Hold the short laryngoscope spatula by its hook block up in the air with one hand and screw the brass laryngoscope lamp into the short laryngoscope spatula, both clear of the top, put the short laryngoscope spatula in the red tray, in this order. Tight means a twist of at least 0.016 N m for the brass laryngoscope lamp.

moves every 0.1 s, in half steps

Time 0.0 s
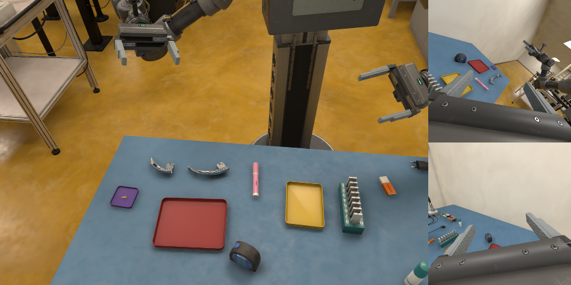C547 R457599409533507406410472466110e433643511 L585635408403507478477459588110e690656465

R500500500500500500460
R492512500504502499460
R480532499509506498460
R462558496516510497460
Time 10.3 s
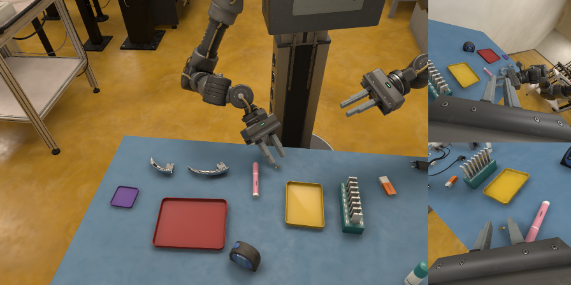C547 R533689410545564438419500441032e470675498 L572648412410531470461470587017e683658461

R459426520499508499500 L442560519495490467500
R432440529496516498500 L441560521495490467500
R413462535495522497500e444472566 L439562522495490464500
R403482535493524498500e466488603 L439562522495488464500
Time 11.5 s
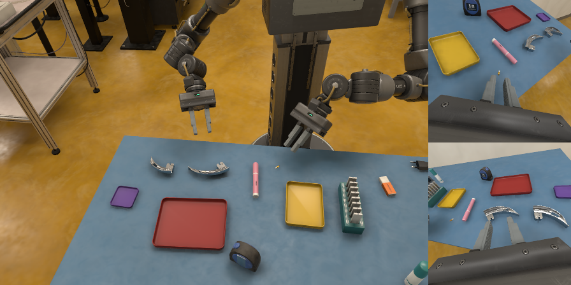C547 R475678430510552415401499488032e461663546 L542686416439566455441500580017e647664454

R396504534492528500500 L500500500
R398510529493528498500
R412530509493524498500
R431548486494518500500
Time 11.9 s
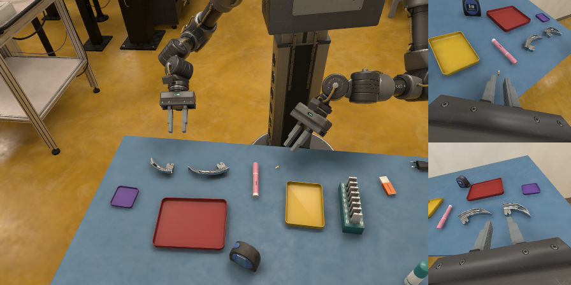C547 R455682434495548412400500506032e469664555 L542686416439565455441500581017e648664454

R461552471497510500500
R486544469
R498526480
hold
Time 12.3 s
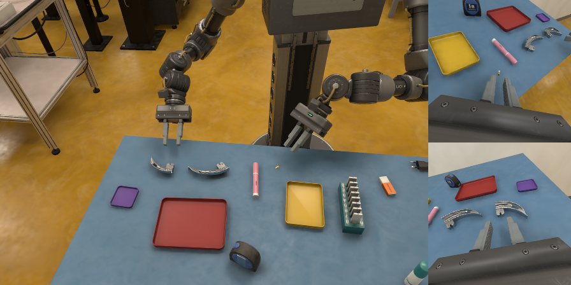C547 R451689429492547412400500508032e474669549 L542686416439565455441500581017e648664454

hold
hold
R498508483500502500500 L489510491
R496516466500504500500 L476524482
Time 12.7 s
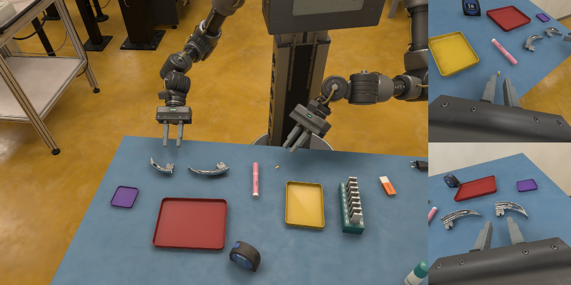C547 R451690427492547412400500509032e474670548 L541688415439565455441500581017e647664454

R496524453500504500500 L465536475500498500500
R496530450 L463540474
R497526457500502500500 L470536478
R496520469 L478528485
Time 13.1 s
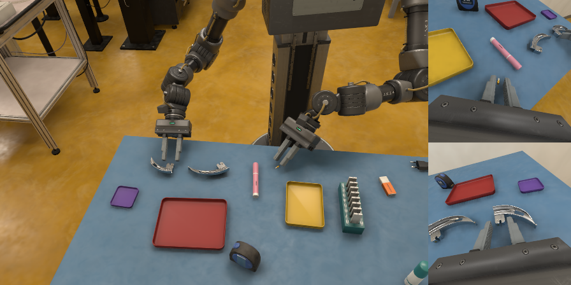C547 R450696417490547412401500511032e476675539 L534696410439566455440500580017e641663453

R498516480 L487520488
R499512484 L491514492
R499508490 L493508495
R499504493 L496506498
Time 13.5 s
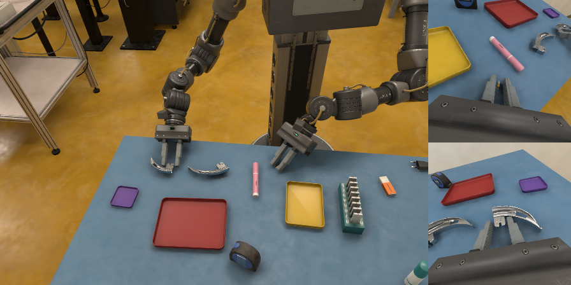C547 R450698414490547412401500511032e477676535 L532698408439565455440500580017e639663453

Re506504495
hold
hold
R499502499500500500468 L499504499501500499483
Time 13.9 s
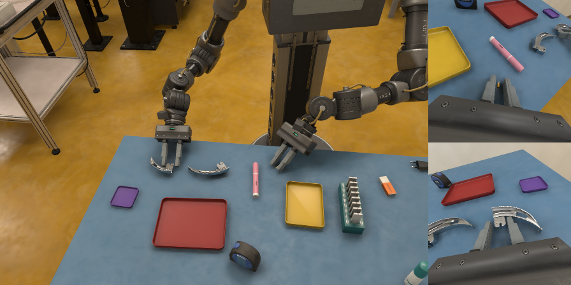C547 R450698414490547412401500511032e477676534 L532698408439565454440500580017e639663453

hold
hold
L499504499500500500500
R499502499
hold
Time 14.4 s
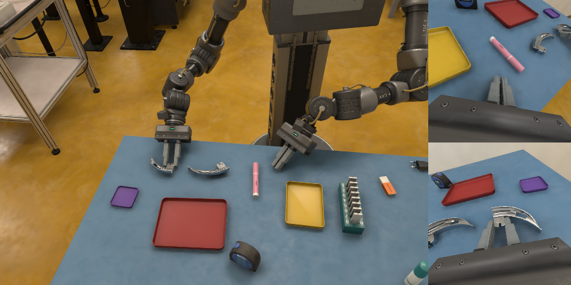C547 R450698414490547412401500511022e477676534 L532698408440565454440500580004e639663453

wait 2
R499498499
R499492499
R500468500
R506448498500498500500 L500502500
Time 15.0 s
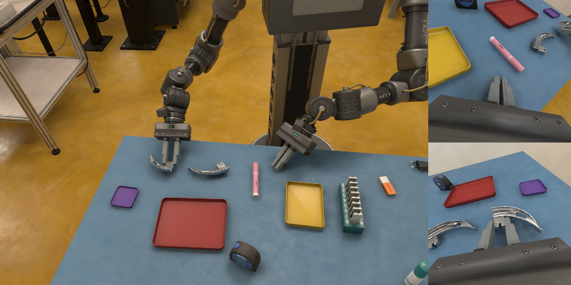C547 R450694414490547412401500511022e476676534 L531698408440565454440500580004e639663453

R536438489501488504500 L501498501
R568440480501476507500 L501488501
R589454474502468509500e462488469 L505460503e501500499
R598468472502464509500e468492458 L508430503499502501500e499494493
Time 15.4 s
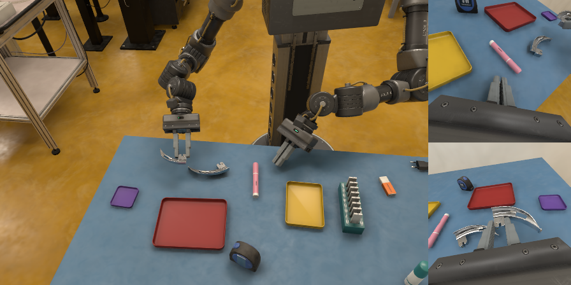C547 R464683410503548412400495494022e468673531 L532693409440565455440500580004e639662453

R601476472502464509500 L502410493491506502500e498482480
R601478472502464509500 L493402477484510503500e496468469
R599480473501464510500 L482410465478516506500e499462463
R596480473501464510500 L476422457474520507500e504462462
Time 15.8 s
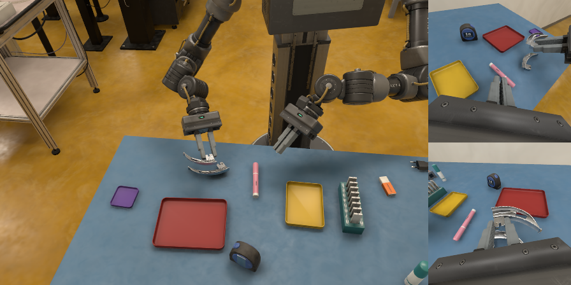C547 R485679404521550416406488469022e463671520 L530674404433558453447509585004e639657447

R599480473502462509500 L473430452470520508500
R601480472504462510500 L473434452471520510500
R601480475504464510500 L474438453471520510500
R599480476502464509500 L473440454471520510500
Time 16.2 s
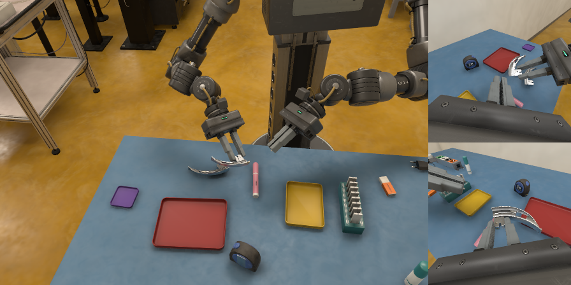C547 R506675399539554425418482445022e458668502 L524660393423543452459524588004e639649440

R599478476502464509500e507484400 L473448454471520510500
R594480476502466509500e517484399 L471462459473518508500
R579484481501470507500 L476494470481514506500
R557488486501478507500e504478438 L484522485490508504500
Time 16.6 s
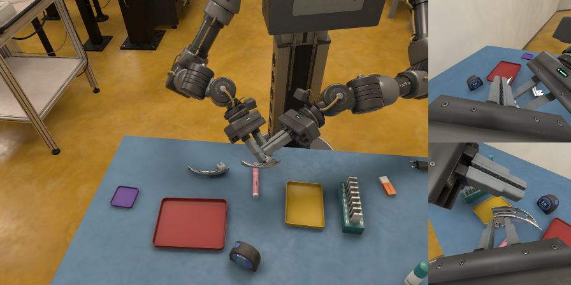C547 R524671394551557436434478428022e460665483 L519656386416532456468537587004e637644436

R530492495501488504500e496482466 L490532495
Re497492487 L493526501
L497516503
L499510501
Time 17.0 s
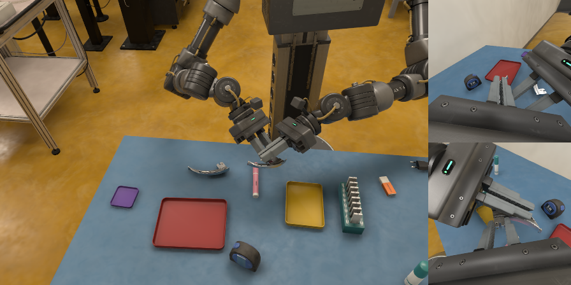C547 R526671394552558438437478426022e460663478 L517660386416531456468537587004e636646438

hold
hold
hold
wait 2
L500506497500500500507
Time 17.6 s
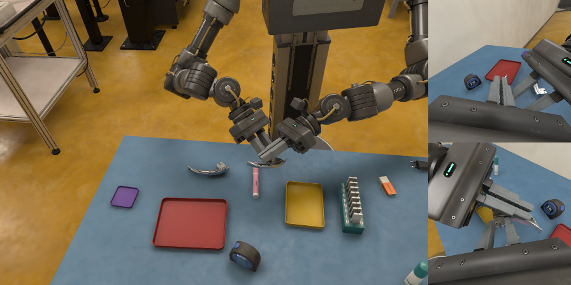C547 R526671394552558438437478426022e460663478 L517661386416531456468537587004e635646438

L500512494
L502514496
L503510497
L506506500
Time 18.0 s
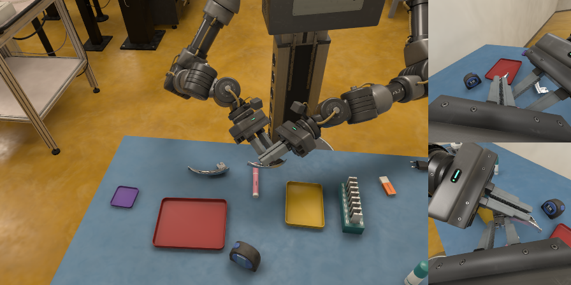C547 R526671394552558438437478426022e460663478 L517663385416531456468537587004e635647439

L508506500
L508506500
R500498500 L508504500
hold
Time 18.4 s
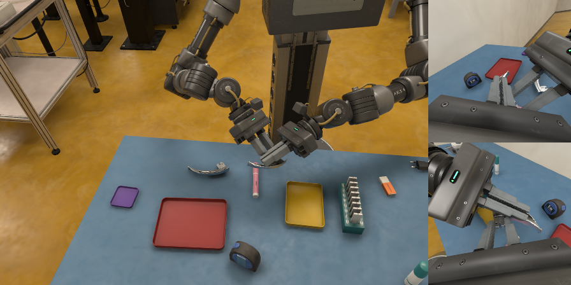C547 R527671394553559438437478426022e460663478 L519664385416531456468537587004e637647439

hold
hold
L503502500500500500510
L503502500500500500505
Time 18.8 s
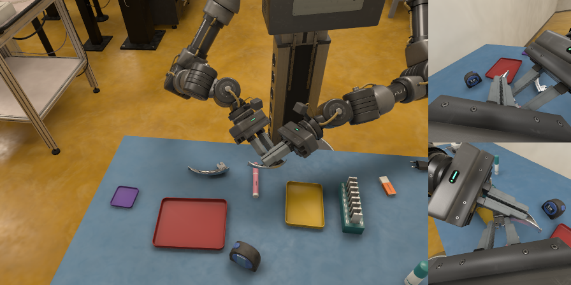C547 R526671394553558438437478426022e460663478 L519664385416530456468537587004e637647439

hold
L503494500
L504488507500498497500
L509482513502494487500
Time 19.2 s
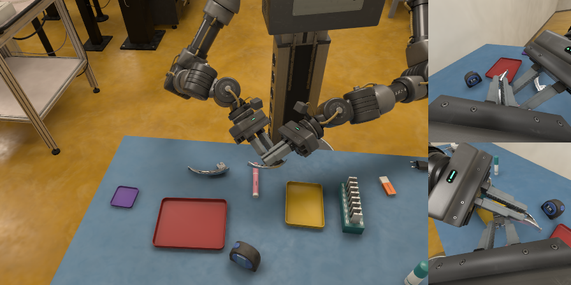C547 R526671393552558438437478426022e460663478 L520663386416531456468538587007e637647439

L517482517504488478493
L519484515501486475500
L519490512503488476500e489482488
L518492514503490476500
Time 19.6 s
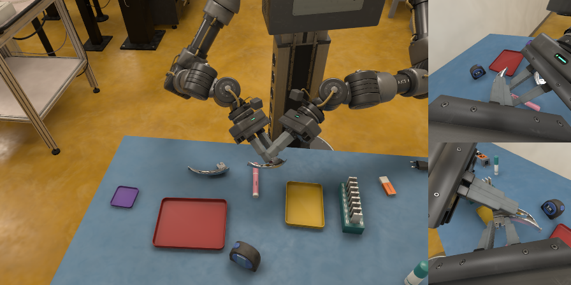C547 R526671394552558438436478426022e460663478 L523660389426545450467541585000e637643436

L518492511503490479500
L511494506501492486500
hold
hold
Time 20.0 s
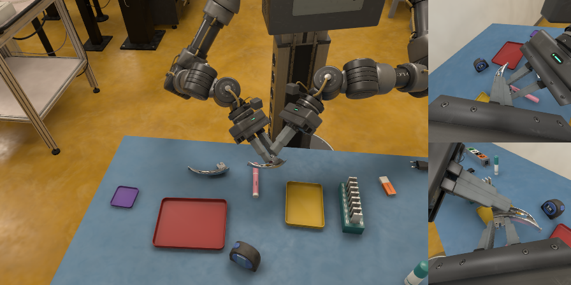C547 R526671394552558438437478426022e460663478 L526659390434553446467544584000e635640434

hold
L478510487
L459520475
L466522477
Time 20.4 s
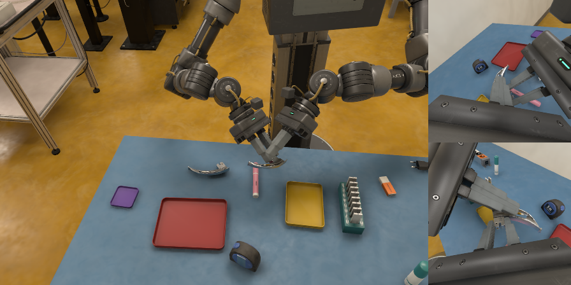C547 R527671394552558438437478426022e460663478 L522661388434553446467544584000e631639434

L485518486
L499512493
L502510496
hold
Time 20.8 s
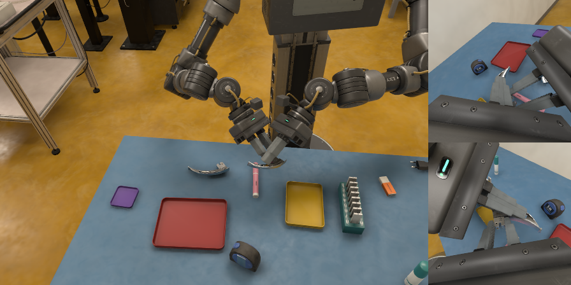C547 R526671393552559438436478426022e460663478 L520664385434553446467544584000e629639435

hold
hold
hold
L501496504
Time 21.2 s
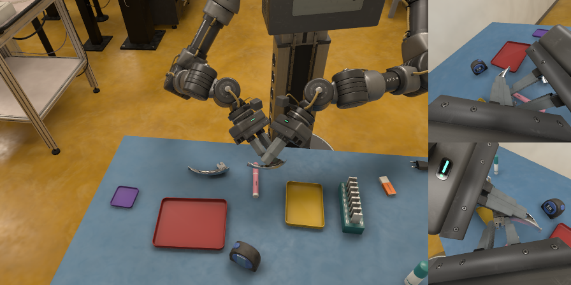C547 R526671393552559438436478426022e460663478 L520664385434553446467544584000e629639435

L500494508
L498496510
L497502508
L497510503
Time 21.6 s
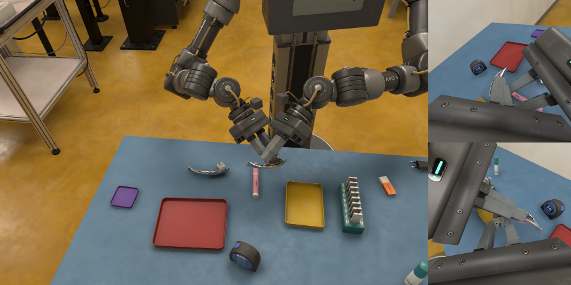C547 R526671394552558438437478426022e460663478 L519664387434553446467544584000e629639435

L499512493
L505502482
L511490474
L511484479
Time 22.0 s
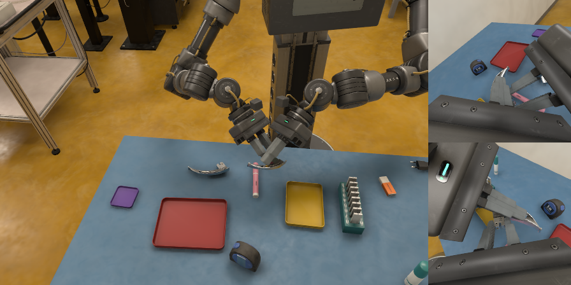C547 R526671393552559438437478426022e460663478 L520664385434553447467544584000e629639434

L506486495
L496496517
L491508526e497516511
L492516518
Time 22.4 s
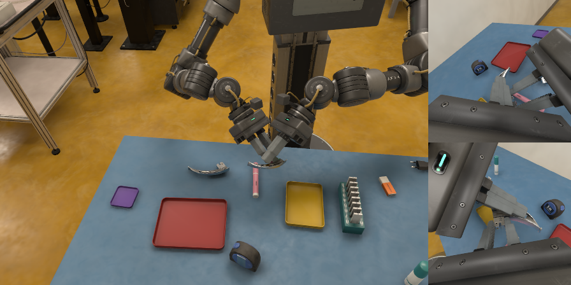C547 R526671394552558438437478426022e460663478 L520663386434553446467544584000e629639435

L497514500
L504502480
L510490472
L511484479
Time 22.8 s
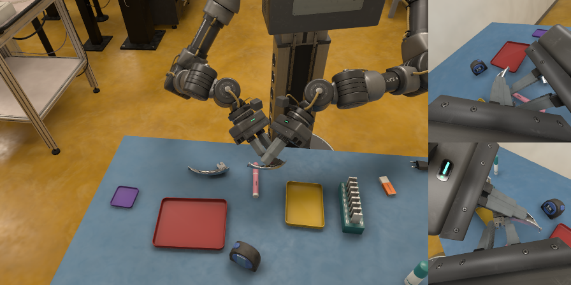C547 R526671393552558438436478426022e460663478 L520664384434553447467544584000e629639435

L506486498
L498498518
L491510526
L491516516
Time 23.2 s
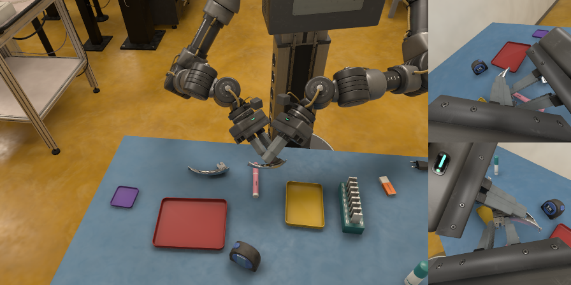C547 R526671394552558438437478426022e460663478 L520663386434553446467544584000e629639435

L496514498
L505502482
L511490474
L511484479
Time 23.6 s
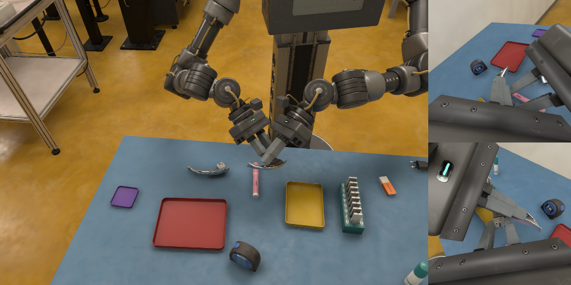C547 R526671393552558438437478426022e460663478 L520664384434553447467544584000e629638434

L507486496
L498496518
L491508526
L491516516
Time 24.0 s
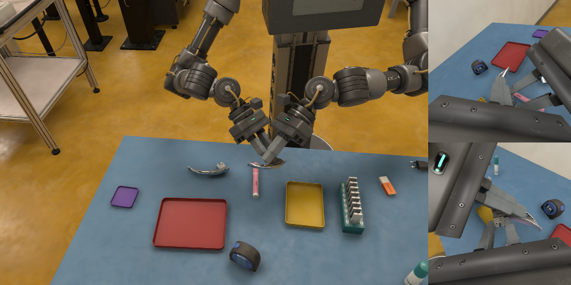C547 R526671394552558438437478426022e460663478 L520663386434553446467544584000e629639434

L496514498
L505504482
L511492474e502496496
L511484479
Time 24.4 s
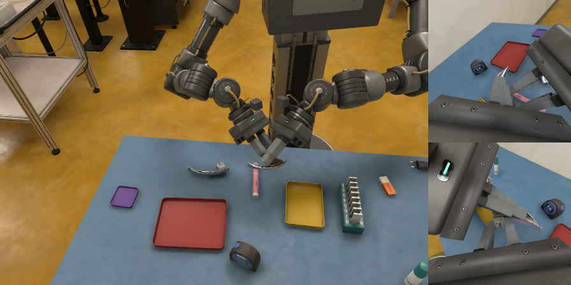C547 R526671393552559438437478426022e460663478 L520664384434553447467544584000e629639434

L506486498
L498496518
L491508526
L491516516
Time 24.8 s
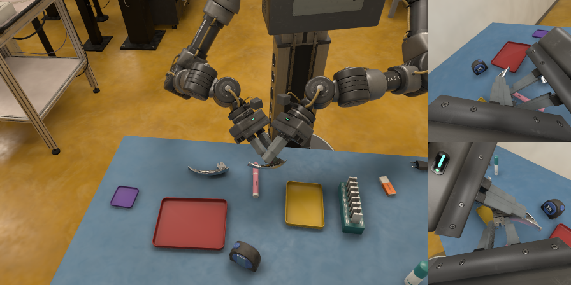C547 R526671394552558438437478426022e460663478 L520663386434553446467544584000e629639435

L496516498
L505502482
L511490474
L511484479
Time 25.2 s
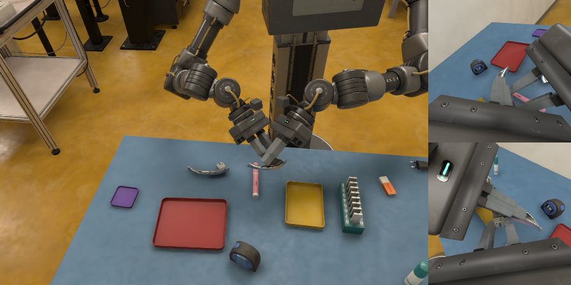C547 R526671393552558438436478426022e460663478 L520664385434553447467544584000e629639434

L507486496
L498496518
L491508526
L491516516
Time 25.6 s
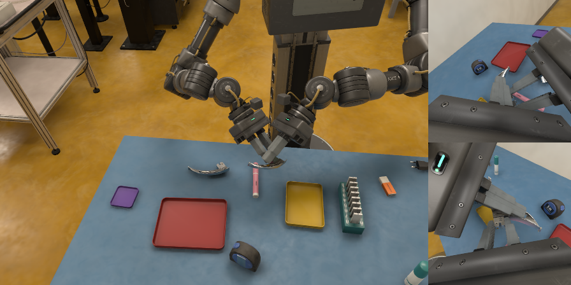C547 R526671394552558438437478426022e460663478 L520663386434553446467544584000e629639434

L496514498
L504502480
L511490474
L512484481
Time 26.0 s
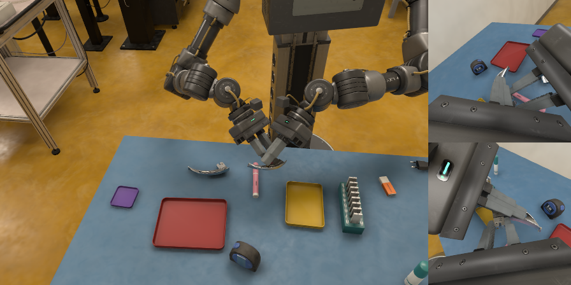C547 R526671393552558438436478426022e460663478 L520664384434553447467544584000e629638434

L506486498
L496496517
L491508526e494516511
L491516516
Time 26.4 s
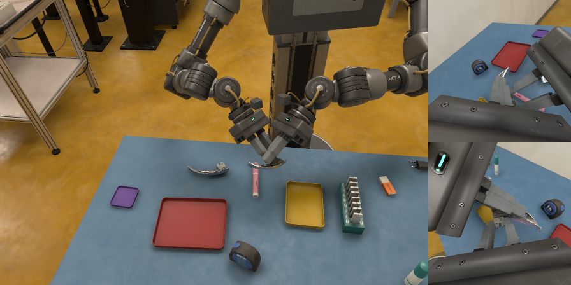C547 R526671394552558438437478426022e460663478 L520663386434553446467544584000e629639435

L496516498
L505502482
L511490474
L511484479
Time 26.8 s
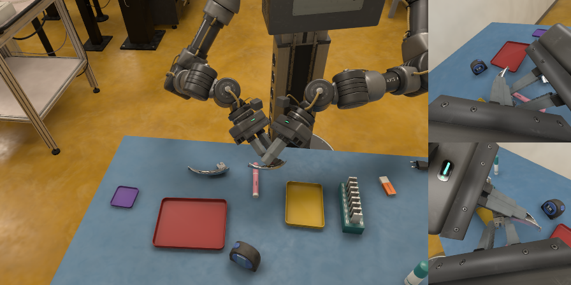C547 R526671393552558438437478426022e460663478 L520664384434553447467544584000e629639434

L506486498
L496496520
L491510526
L492516518
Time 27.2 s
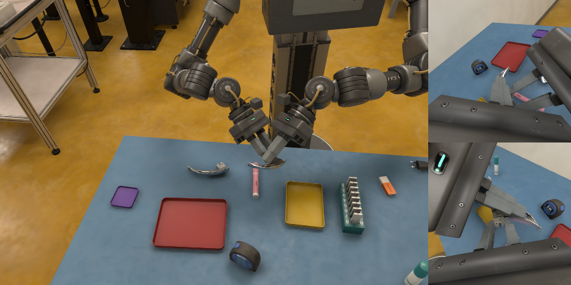C547 R526671394552558438437478426022e460663478 L520663386434553446467544584000e629639435

L497514500
L504502480
L510490472
L513484478
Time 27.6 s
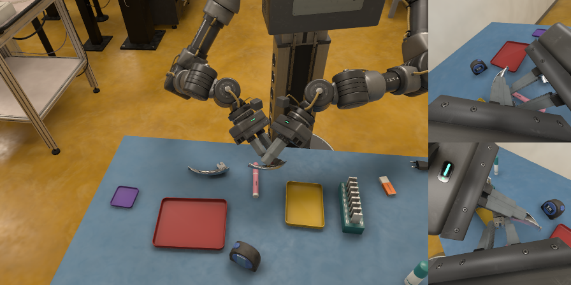C547 R526671393552558438437478426022e460663478 L520664384434553447467544584000e629638434

L509484498
L507484517
L514484525
L522486528
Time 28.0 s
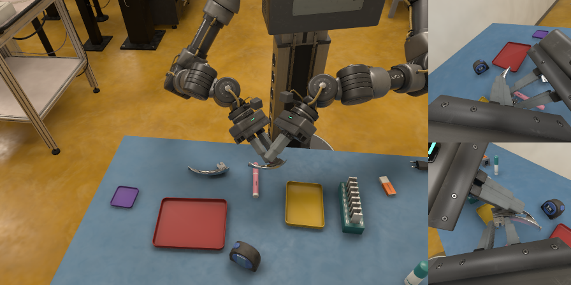C547 R526671394552558438437478426022e460663478 L522661386434553446467544584000e632638434

L527486527e524514506
L519492518
L507498507
hold
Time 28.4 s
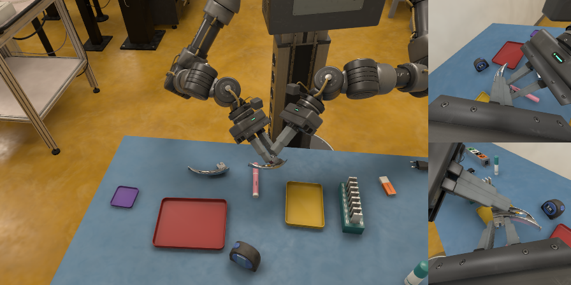C547 R526671394552558438437478426022e460663478 L526659390434553446467544584000e635640435

hold
hold
L479510489503498503500
L462520478504496504500
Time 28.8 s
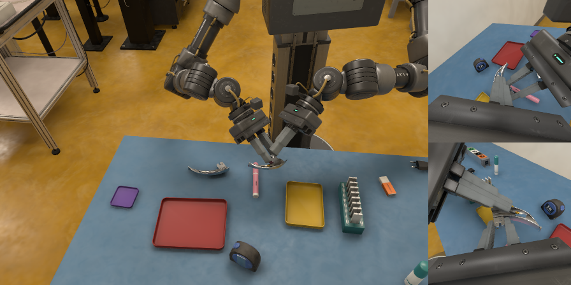C547 R527671394552558438437478426022e460663478 L524660389434553446466543584000e634640435

L466522482
L483518493501498501500
L496516498
L502514493
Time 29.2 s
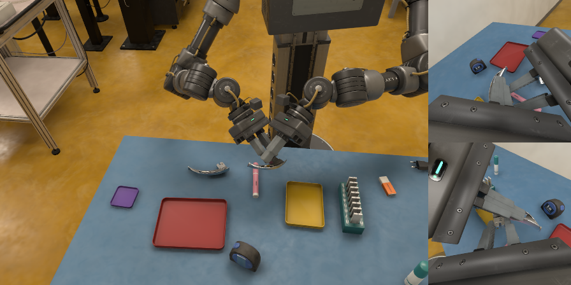C547 R526671393552558438437478426022e460663478 L519664387434553446464541584000e629640435

L505504482
L509492474
L513484478
L509486498
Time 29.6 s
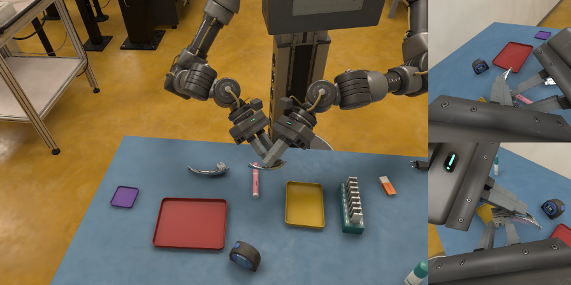C547 R526671393552558438437478426022e460663478 L521663383434553446464541584000e630639434

L498496518
L491508526
L489516518
L494514500
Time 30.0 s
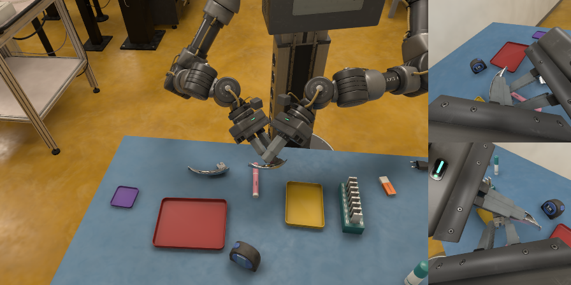C547 R526671394552558438437478426022e460663478 L520664387434553446464541584000e630640435

L504502480
L511490474
L512484481
L507486499
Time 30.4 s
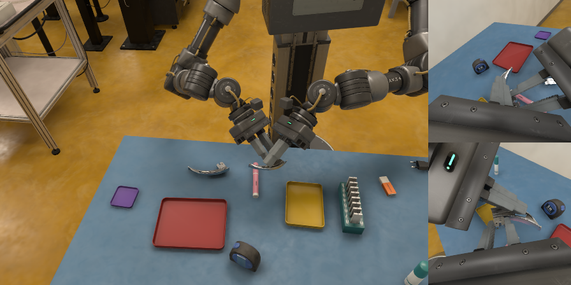C547 R526671393552558438437478426022e460663478 L521663383434553446464541584000e630638434

R499498501499500499500 L496496517e497510505
L490508525
L491516516
L497514500
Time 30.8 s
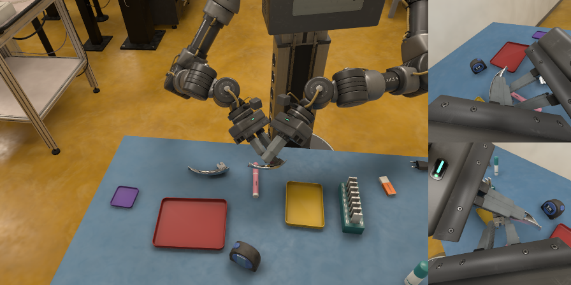C547 R526671394553558438436478426022e460663479 L520664387434553446464541584000e629640435

L505504482
L511490474
R503498503 L511484479
L506488498
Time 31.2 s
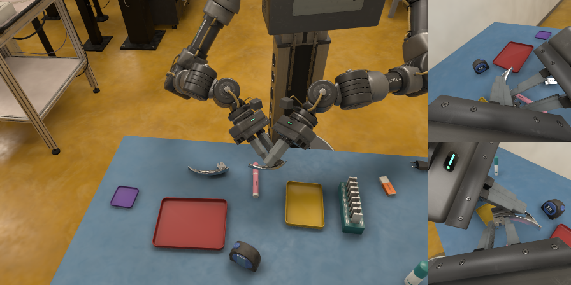C547 R526671393553558438436478426022e460663478 L521663383434553446464541584000e630639434

L496496520
L490508528
L491514516
L496514498
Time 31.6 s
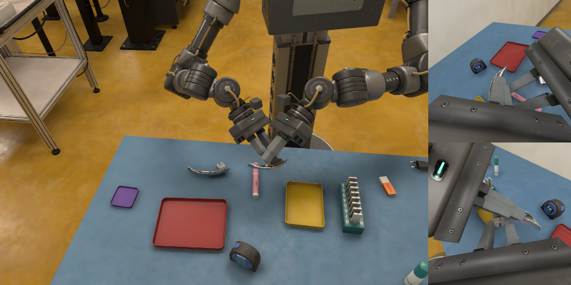C547 R526671394553558438436478426022e460663479 L520664387434553446464541584000e629640435

L505502482
L510490475
L512484481
L509484498
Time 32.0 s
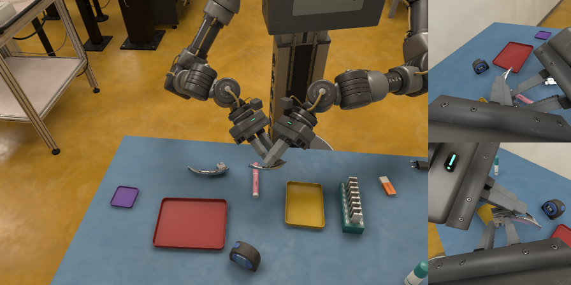C547 R526671393553558438436478426022e460663478 L521663383434553446464541584000e630639434

L509484516
L514484525
L521486530e521514505
L524486527
